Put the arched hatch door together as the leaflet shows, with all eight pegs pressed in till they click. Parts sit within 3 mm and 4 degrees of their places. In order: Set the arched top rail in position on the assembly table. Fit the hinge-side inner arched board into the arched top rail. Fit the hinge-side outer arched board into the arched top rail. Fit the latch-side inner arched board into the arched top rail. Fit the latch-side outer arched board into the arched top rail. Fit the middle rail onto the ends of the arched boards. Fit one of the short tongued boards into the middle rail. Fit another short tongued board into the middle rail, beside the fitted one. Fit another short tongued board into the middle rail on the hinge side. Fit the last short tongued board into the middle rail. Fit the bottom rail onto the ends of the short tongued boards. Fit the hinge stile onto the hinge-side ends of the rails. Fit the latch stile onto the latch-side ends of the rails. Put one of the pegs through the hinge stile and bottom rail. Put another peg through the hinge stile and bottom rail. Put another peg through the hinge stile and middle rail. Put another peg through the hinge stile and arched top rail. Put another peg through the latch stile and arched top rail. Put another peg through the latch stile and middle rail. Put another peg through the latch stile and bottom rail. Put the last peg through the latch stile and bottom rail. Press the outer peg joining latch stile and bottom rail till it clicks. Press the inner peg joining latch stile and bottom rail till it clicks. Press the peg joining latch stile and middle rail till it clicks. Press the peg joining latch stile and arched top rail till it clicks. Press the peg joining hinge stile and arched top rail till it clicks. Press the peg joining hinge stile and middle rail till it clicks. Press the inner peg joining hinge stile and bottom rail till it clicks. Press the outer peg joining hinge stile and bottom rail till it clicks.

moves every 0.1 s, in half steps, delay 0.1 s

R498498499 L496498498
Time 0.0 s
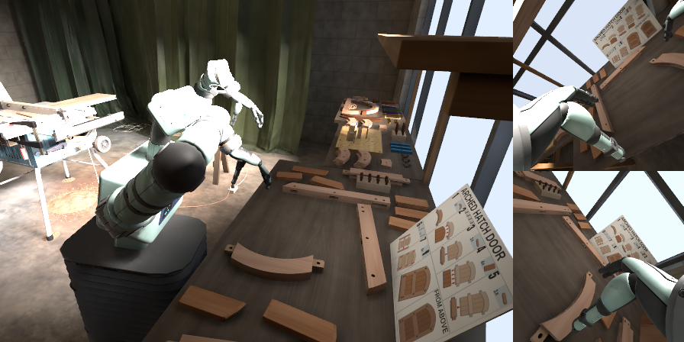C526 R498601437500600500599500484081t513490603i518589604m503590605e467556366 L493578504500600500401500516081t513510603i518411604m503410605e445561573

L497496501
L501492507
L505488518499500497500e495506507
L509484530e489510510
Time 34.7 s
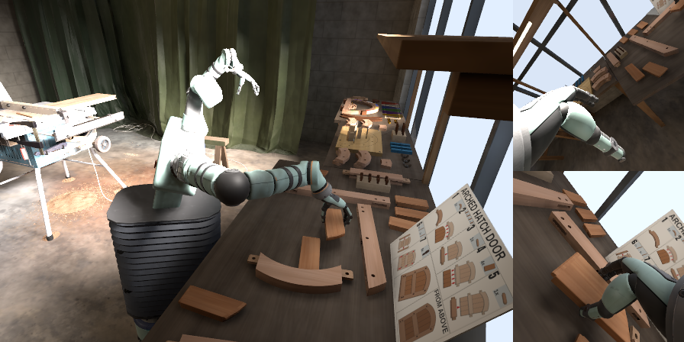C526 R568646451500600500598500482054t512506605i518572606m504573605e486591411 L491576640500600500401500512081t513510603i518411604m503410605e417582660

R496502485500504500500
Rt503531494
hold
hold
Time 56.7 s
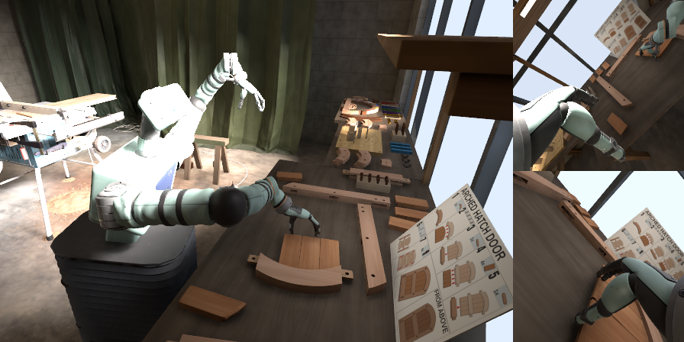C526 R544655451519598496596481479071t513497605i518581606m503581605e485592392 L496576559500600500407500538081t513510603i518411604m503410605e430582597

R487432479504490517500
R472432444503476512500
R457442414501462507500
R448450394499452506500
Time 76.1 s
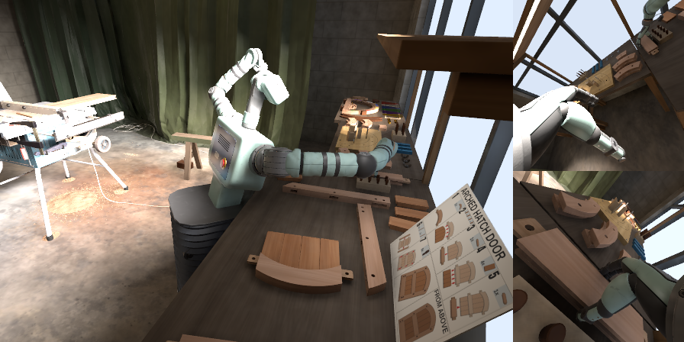C526 R648657567500600500532500595065t513500605i518578606m503577605e597608487 L523576660500600500401500489081t513510603i518411604m503410605e447581662

Ri500496500m500495500
Ri500495500m500495500
Ri500495500m500495500
Ri500496500m500495500
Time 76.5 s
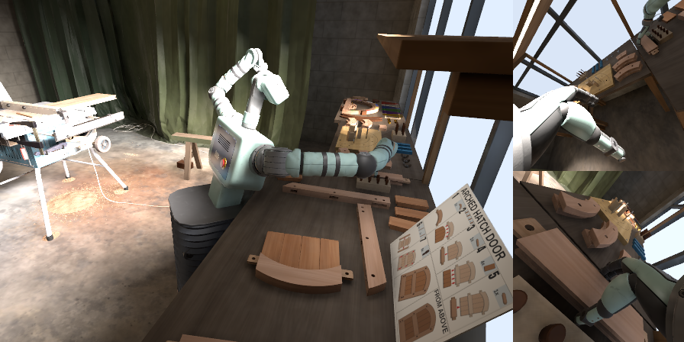C526 R648657567500600500532500595063t513497604i518573605m503571605e597608487 L523576660500600500401500489081t513510603i518411604m503410605e447581662

Ri500495500m500495500
Ri500495500m500501500
Ri500495500m500502500
Ri500499500m500499500
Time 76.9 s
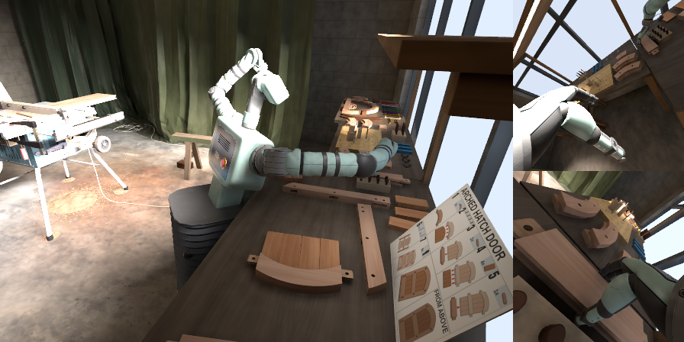C526 R648657567500600500532500595060t513496604i518568605m503569605e597608487 L523576660500600500401500489081t513510603i518411604m503410605e447581662

Rt500508501i500496499m500496499
Rt501520501i500490498m500492498
Rt501530499i499483497m500490498
Rt501530498i499482496m500491498
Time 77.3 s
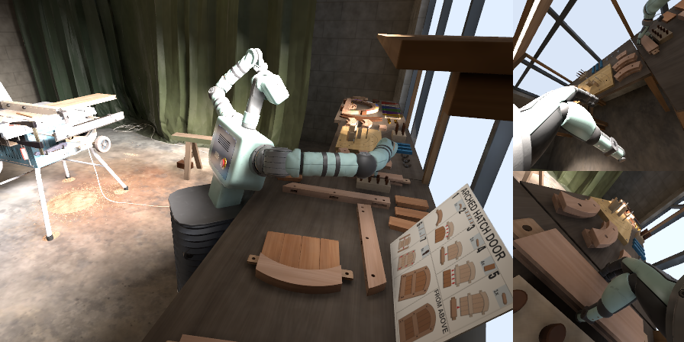C526 R648657567500600500532500595052t513501605i518566605m503566604e597608487 L524576660500600500401500489081t513510603i518411604m503410605e447581662

Rt501530497i499480496m500489498
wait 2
R497482497m501489498
R497462497
R499440497
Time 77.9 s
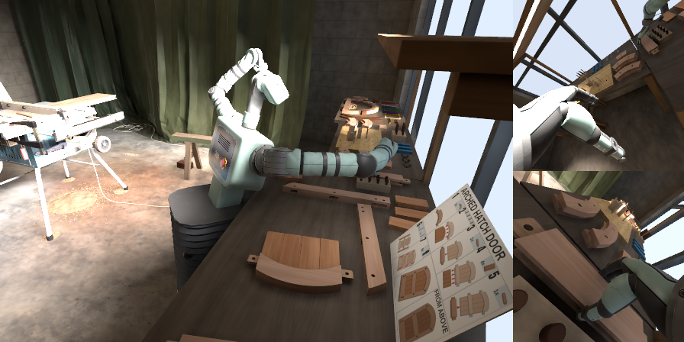C526 R648656567500600500532500595051t513502605i517565605m503566605e597608486 L524576660500600500401500489081t513510603i518411604m503410605e447582662

R493426495500498500500
R475430478500494500500
R456442457500490500500
R432458431500484500500e485472415
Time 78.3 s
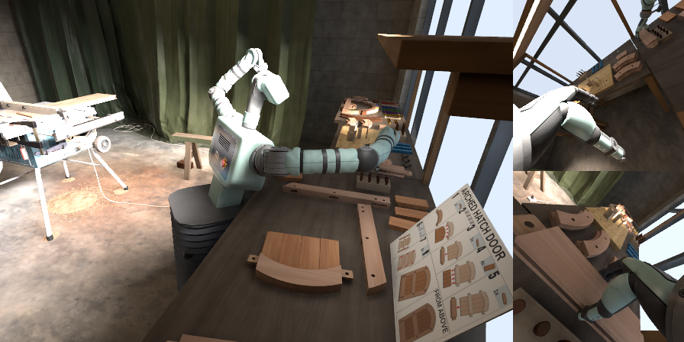C526 R646643565500600500530500595051t513502605i517565605m504566605e597601483 L524576661500600500401500489081t513510603i518411604m503410605e447581662

R415470415499480502500
R422482424499482502500
R442488444499486502500
R466494468
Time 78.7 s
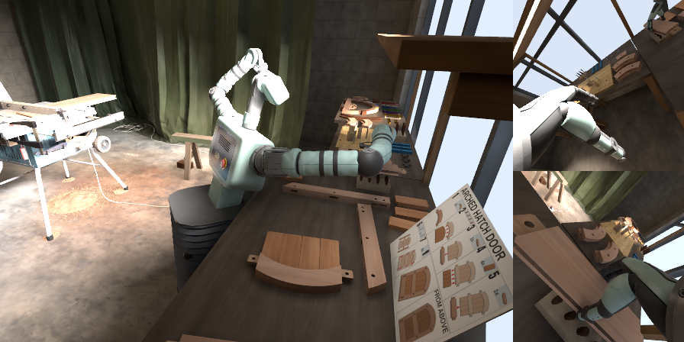C526 R630637550501600500518500598051t513502605i517565605m504566605e592596463 L523576660500600500401500489081t513510603i518411604m503410605e447582662

hold
hold
hold
hold
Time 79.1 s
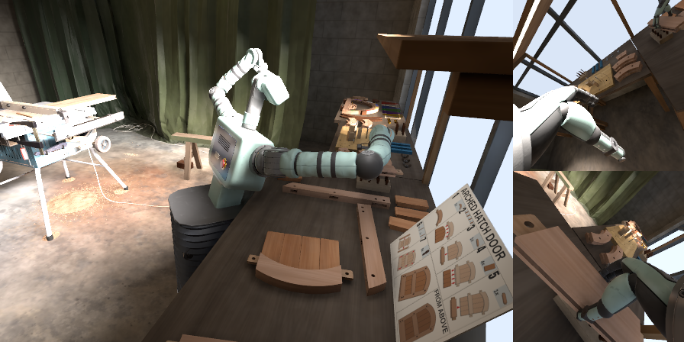C526 R626637546500600499515501599051t513502605i517565605m504566605e590596459 L524576660500600500401500489081t513510603i518411604m503410605e447582663

hold
hold
hold
R497496501
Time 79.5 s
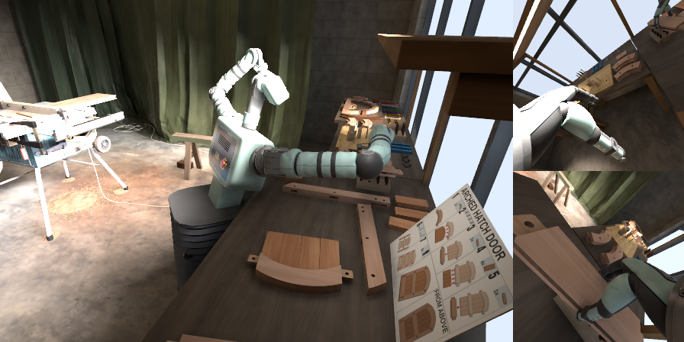C526 R626637546500600499515501599051t513502605i517565605m504566605e590596459 L524576660500600500401500489081t513510603i518411604m503410605e447582663

hold
hold
hold
B497499499
B489497494
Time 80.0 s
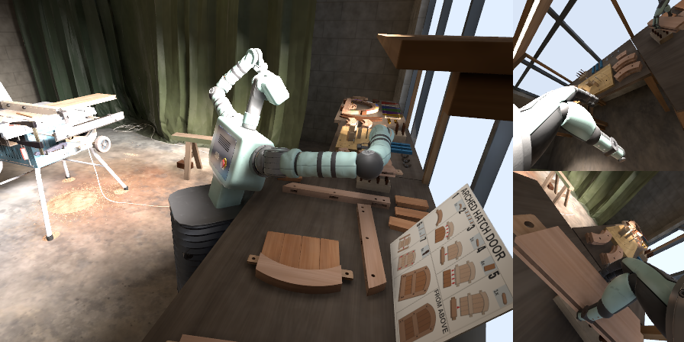C526 R626637547500600499515501599051t513502605i517565605m504566605e590596459 L524576660500600500401500489081t513510603i518411604m503410605e447582663

B476494488
B464491482
B454488476
B447486472
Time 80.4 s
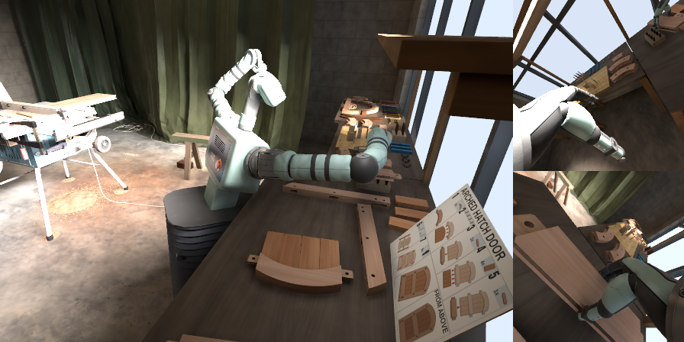C526 R617637533500600499519501598051t513502605i517565605m504566605e573595443 L519576651500600500400500493081t513510603i518411604m503410605e442582654

B442485470
B440485470
B441485470
B445486471
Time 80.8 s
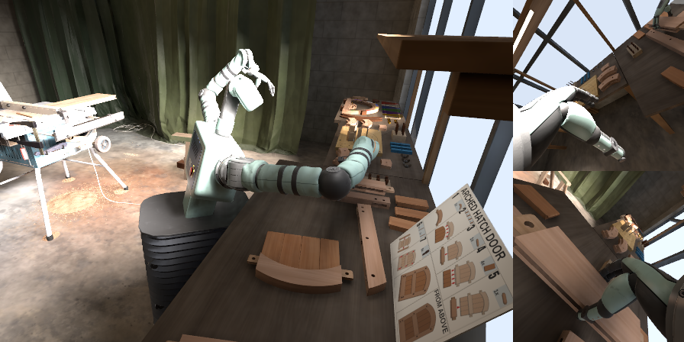C526 R598637506500600499527501596051t513502605i517565605m504566605e551596424 L510576632500600500400500501081t513510603i518411604m503410605e434582644

B450487474
B459489479
B470492485
B482495491
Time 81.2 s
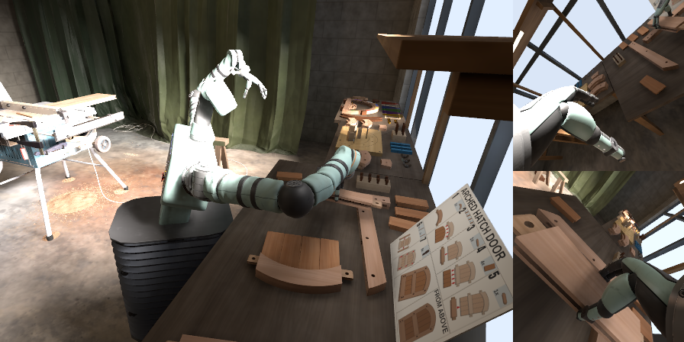C526 R576636482500600500535500594051t513502605i517565605m504566605e524596405 L499575614500600500400500509081t513510603i518411604m503410605e426582633

hold
hold
hold
hold
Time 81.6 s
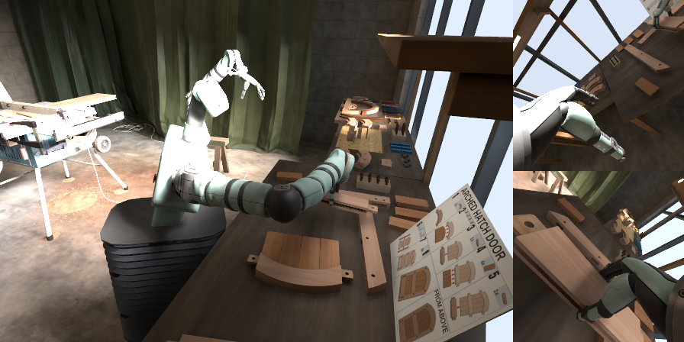C526 R573637478500600499536501593051t513502605i517565605m504566605e519596401 L498576612500600500401500510081t513510603i518411604m503410605e424582630

hold
hold
hold
hold
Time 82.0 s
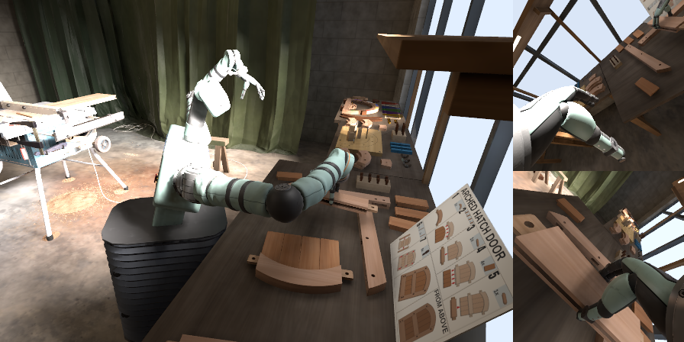C526 R572636478500600499536501593051t513502605i517565605m504566605e519596401 L497575612500600500401500510081t513510603i518411604m503410605e423582630

hold
hold
R478496486500496500500
R454498471500492500500
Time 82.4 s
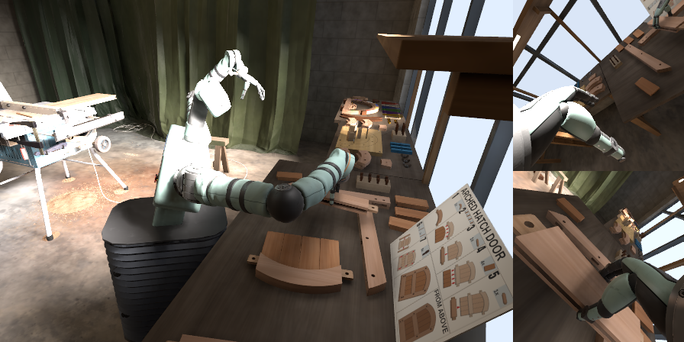C526 R573637479500600499536501593051t513502605i517565605m504566605e519596401 L498576612500600500401500510081t513510603i518411604m503410605e424582630

R426502450500488500500
R404508434500484500500
R402518433502484501500
R416526444502486501500
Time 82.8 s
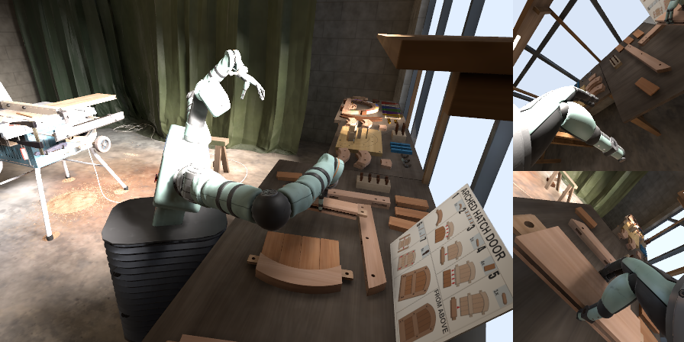C526 R558638469500600499528500596051t513502605i517565605m504566605e507594389 L498576612500600500401500510081t513510603i518411604m503410605e423582630

R447522466
R476514485499496502500
hold
hold
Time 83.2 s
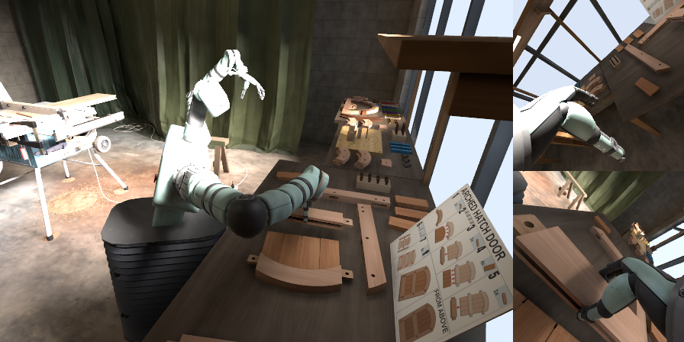C526 R546643461501600500522499598051t513502605i517565605m504566605e497593382 L497576612500600500401500510081t513510603i518411604m503410605e424582630

hold
hold
R496496498
hold
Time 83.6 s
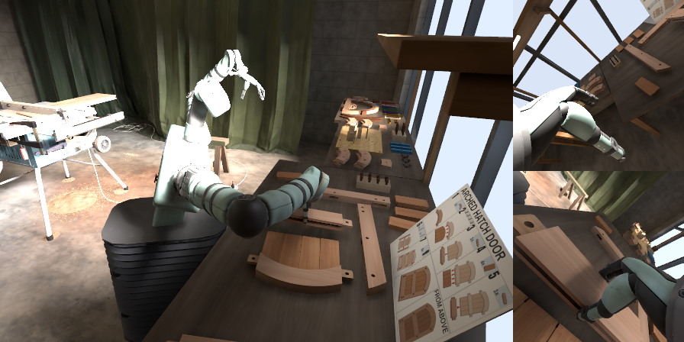C526 R546644461500600500521500598051t513502605i517565605m504566605e497593382 L497576612500600500401500510081t513510603i518411604m503410605e424582630

hold
R495506507
R494518513
R495538511
R496550505
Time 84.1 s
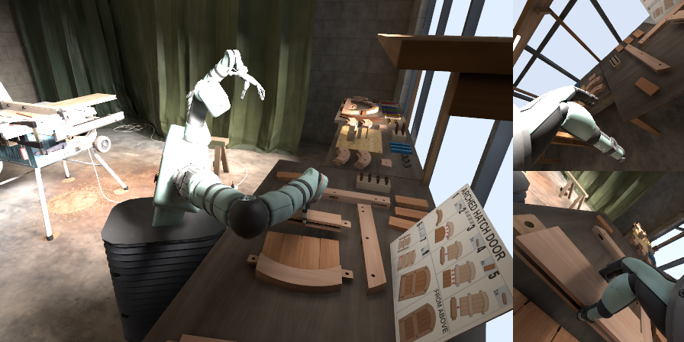C526 R545646462500600500521500598051t513502605i517565605m504566605e498594382 L497576612500600500401500510081t513510603i518411604m503410605e424582630

R497544501
R498532499
R496518498
R496506498t500522499i500486498m500492498
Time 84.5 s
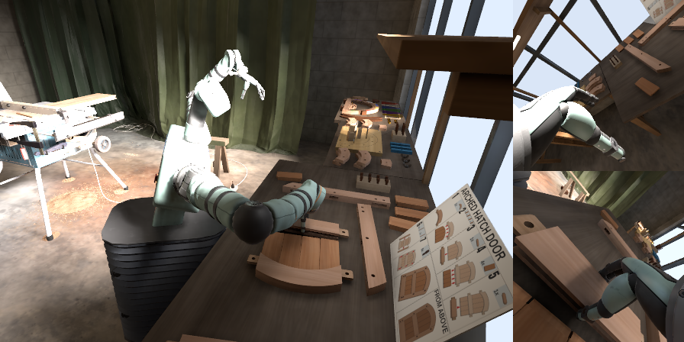C526 R545656463500600500521500598051t513502605i517565605m504566605e500597383 L498576612500600500401500510081t513510603i518411604m503410605e424582630

R498500499t500508501i500495500m500497500
Rt501500500i500501500m500501500
R498500499t500499500i500501500m500502500
Rt500499500i500502499m500503500
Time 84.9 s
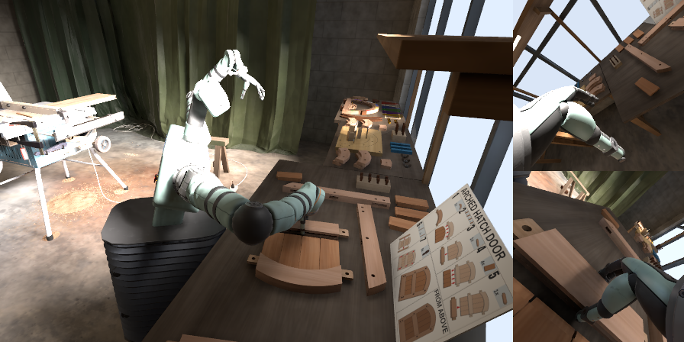C526 R545657463500600500521500598055t513499605i518567605m503566605e500598383 L497576612500600500401500510081t513510603i518411604m503410605e424582630

Rt500499501i500502500m500503501
Rt500496500i500507500m500508501
Rt500495499i500514500m500513500
Rt501496499i500510500m500510500
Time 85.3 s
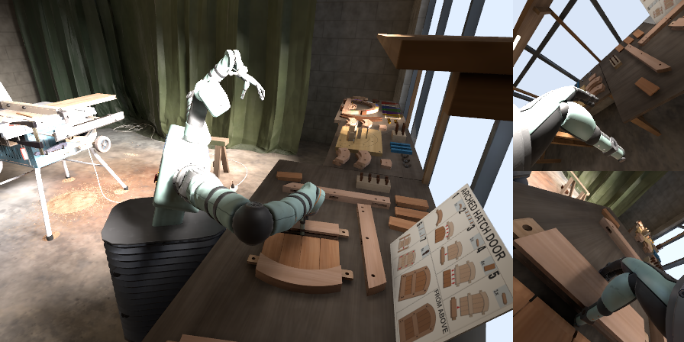C526 R545658463500600500521500598065t512495605i518572605m503573606e500598383 L497576612500600500401500510081t513510603i518411604m503410605e424582630

Ri500505500m500505500
Rt501500500
Rt500503501
Rt500504501
Rt500505500
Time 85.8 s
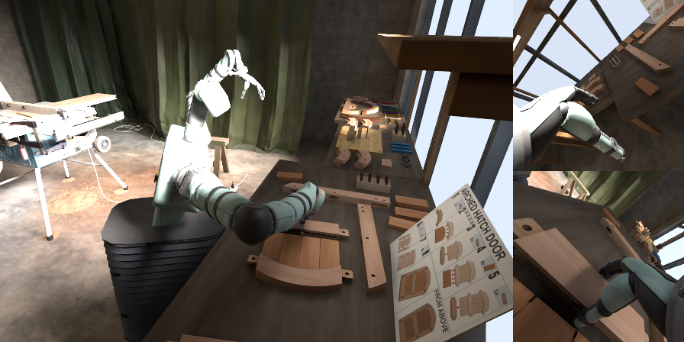C526 R545658463500600500521500598075t513493604i518580605m503580606e500598383 L497576612500600500401500510081t513510603i518411604m503410605e424582630

Rt499505500
R498496499498498499500
R497488497493498501500
R497480497486500503500e514490508
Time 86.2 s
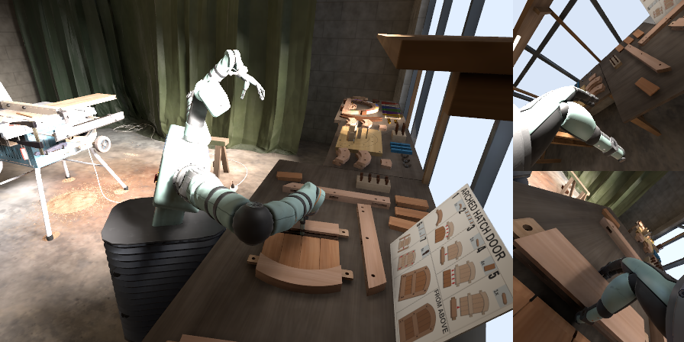C526 R545658463500600499521500598069t513498605i518580605m503580606e500598383 L497576612500600500401500510081t513510603i518411604m503410605e424582630

R496480494483500504500e515488511
R496480489485500504500e507488509
R494488480490500502500
R491494470
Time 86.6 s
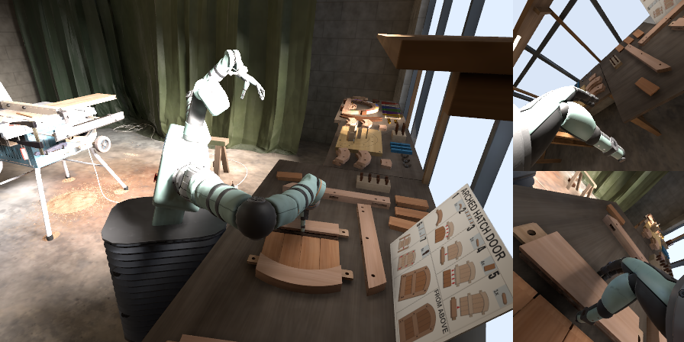C526 R545654461497599489520512597069t512499605i518580605m503580606e501595384 L497576612500600500401500510081t513510603i518411604m503410605e423581630

R492498468i500499500
R493496471
R495496481m500499500
R496498489m500499499
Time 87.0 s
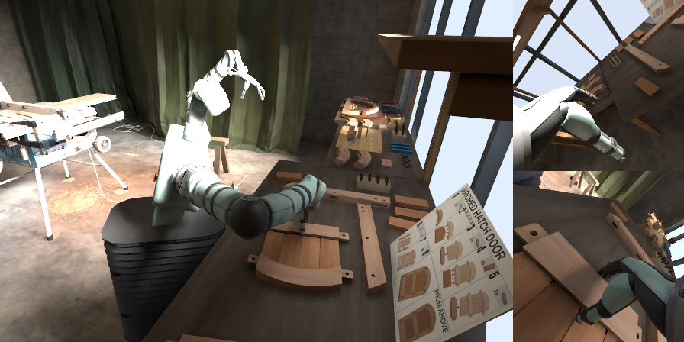C526 R543654455497599487520513597069t512499605i518580605m503581606e497593382 L497576612500600500401500510081t513510603i518411604m503410605e423581630

R498498495
Ri500498500
Rm500498500
hold
Ri499497501
Rm501497501
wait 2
